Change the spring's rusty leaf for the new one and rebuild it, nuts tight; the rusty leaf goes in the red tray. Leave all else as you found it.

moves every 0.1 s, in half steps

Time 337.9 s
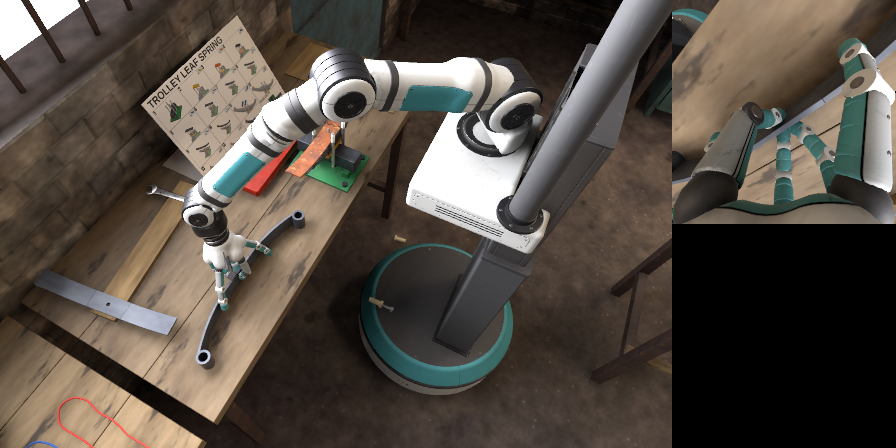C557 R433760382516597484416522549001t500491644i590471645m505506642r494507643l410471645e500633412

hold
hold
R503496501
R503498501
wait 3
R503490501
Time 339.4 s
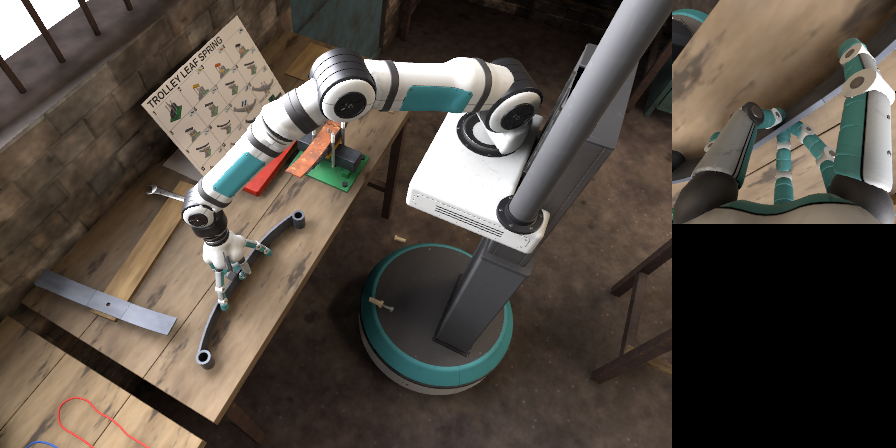C557 R434760382517597484416522549001t500491644i590471645m505506642r494507643l410471645e500633412

R503496501500500500500t500518488m493490492r507489491
Rt500505497m499497498r501497498
Rt500499500m502500500r498500500
Rm503501500r497501500
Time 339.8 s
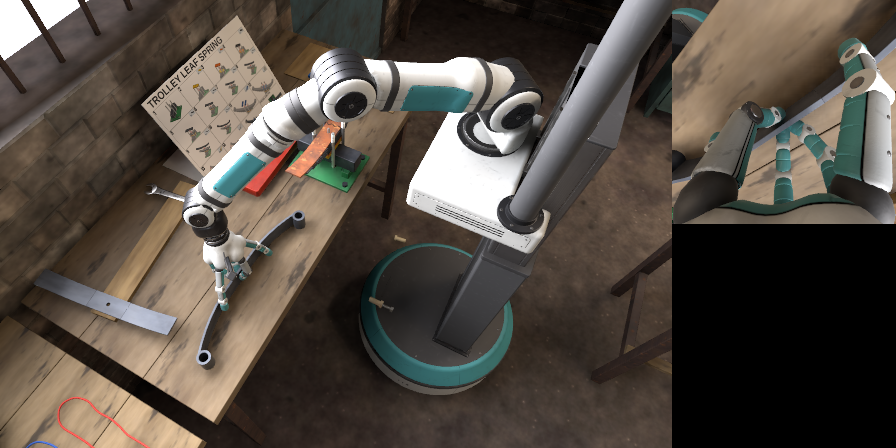C557 R433760382516597484416522549004t500488645i590471645m507506642r493507643l410471645e500633412

Rt500500499
Rt500500499m502502500r498501500
Rt500498499m502503500r498503500
Rt500491500i509497495m505508502r496508502l491497495
Rt500485500i516495491m507512503r493512502l487496492
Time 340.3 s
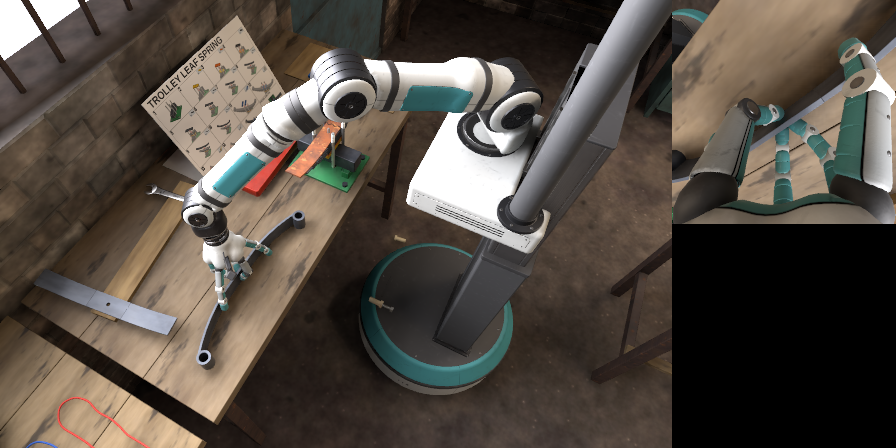C557 R433759382517597484416522549013t500485645i591471644m510509642r490510643l409470645e500633412

Rt500486501i516495490m507512504r494511503l487496492
Rt500493501i514495490r495508502l487496491
Ri509497493l489496491
Rt500500501i506498495m500503501r499502501l492497493
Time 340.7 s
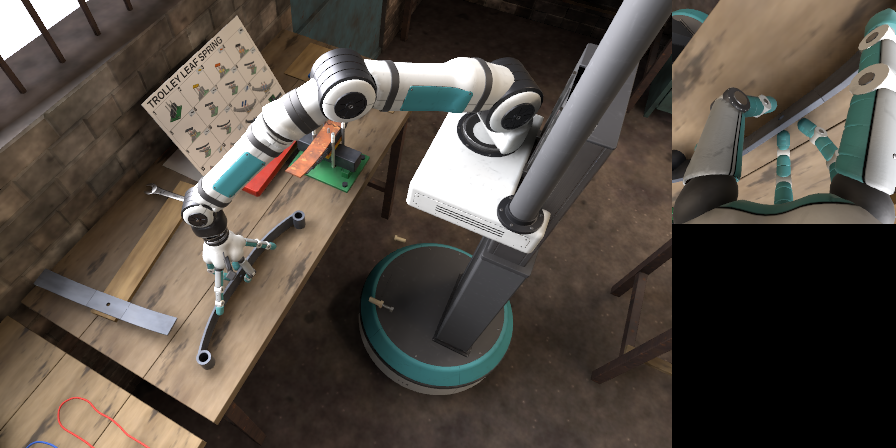C557 R433759382517597484416522549038t500472646i610464632m516521646r484521646l392465634e500634412

Ri503499497l496499496
Rl497499498
hold
Ri502499498l496499496
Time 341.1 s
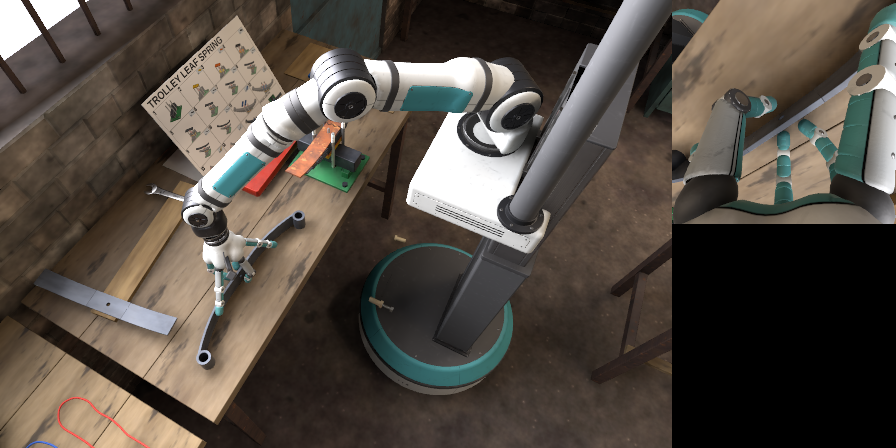C557 R433759382517597484416522549039t500472647i611464631m516522647r483522647l390464631e500634412

Ri503499497
hold
R503496501i501500499
R503484501i501500499
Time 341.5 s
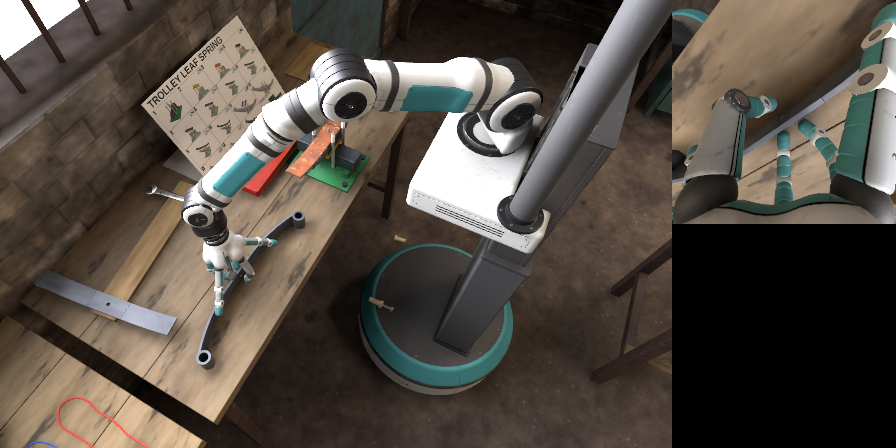C557 R434759382517597484416522549039t500472647i611464630m516522647r483522647l387463629e500633412

R503472501498500501500
R503458501i502499498
R504450501
R504438501
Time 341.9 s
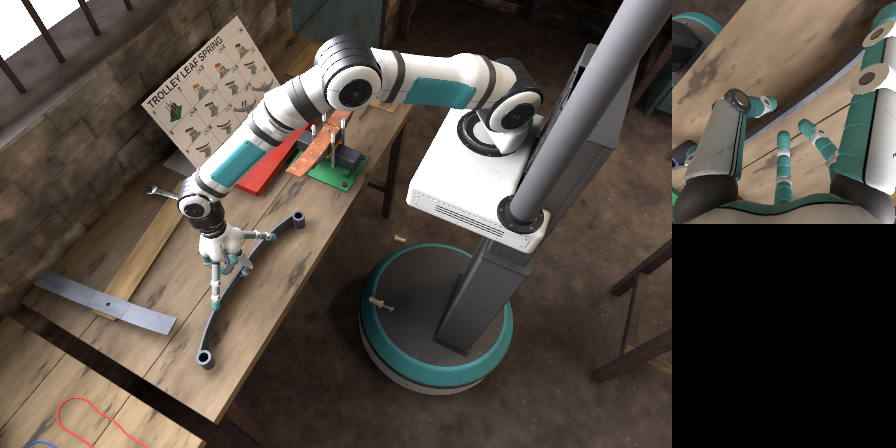C557 R434750382516597483416522549039t500472647i612463630m516522647r483522647l387463629e502628413

R511432501i501500499
R539436495495492498500
R570448489492484494500
R590466486489480493500
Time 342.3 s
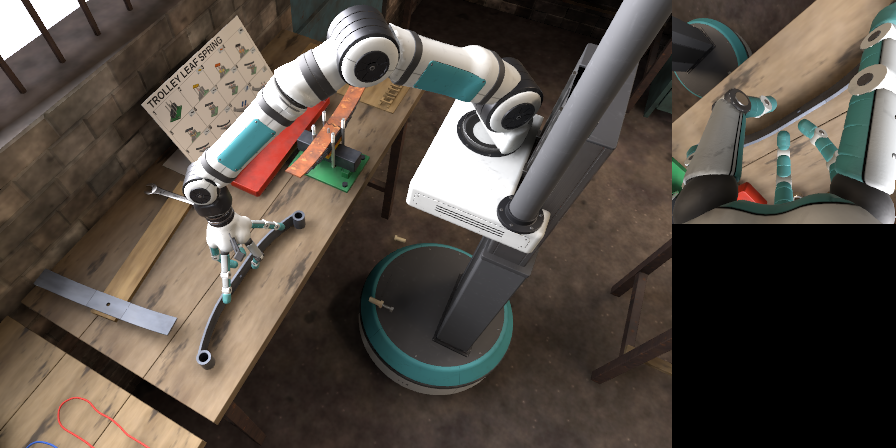C557 R444738380520596481413526541039t500472647i611464631m516522647r483522647l387463629e508615414

R600484485487478492500i502499498
R605494485486478490500
R605496485488478489500
R605496485487478487500i501500499
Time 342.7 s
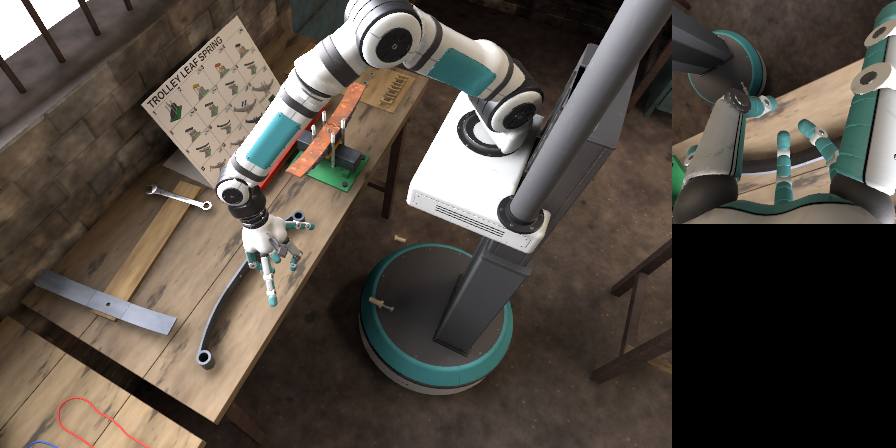C557 R467736376530592476409535523039t500472647i613463629m516522647r483522647l387463629e515605413

R604498483487478487500
R604498483489478487500
R603498486489478487500
R597498486490478489500
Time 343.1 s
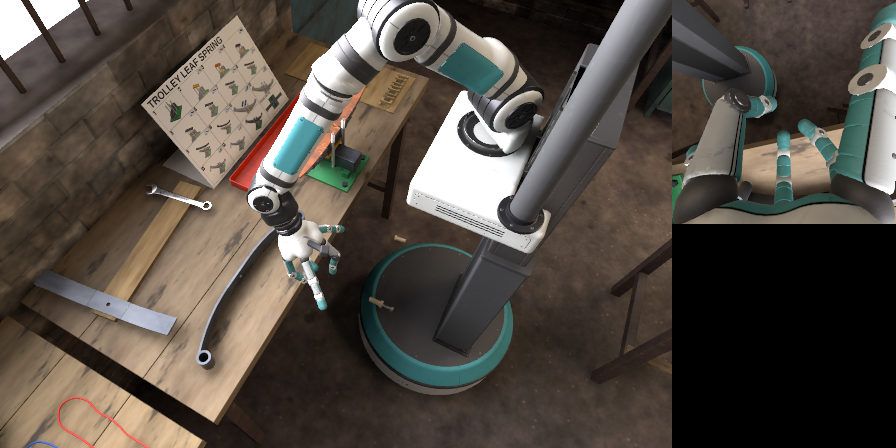C557 R489736372542587474410544504039t500472647i611464631m516522647r483522647l387463629e520600411

R585498488492480490500
R563496491495486491500
R540496495496492493500i502499498
R520498497
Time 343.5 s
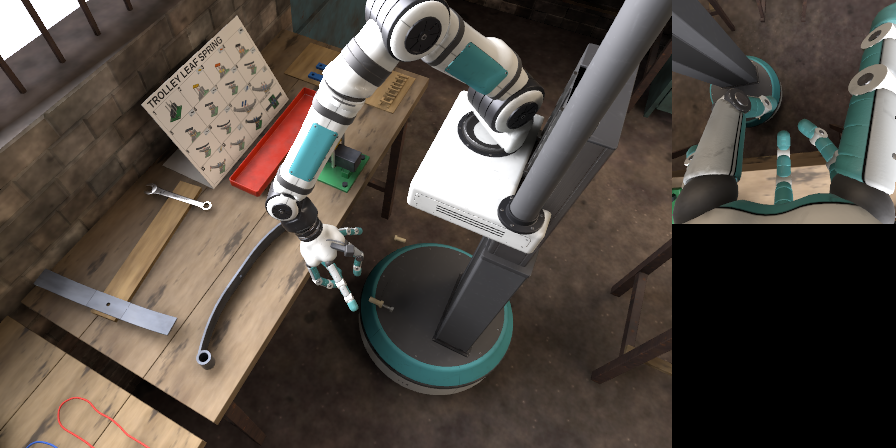C557 R501736370549584475413549494039t500472647i612464630m516522647r483522647l387463629e523598409

hold
hold
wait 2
R503500501
hold
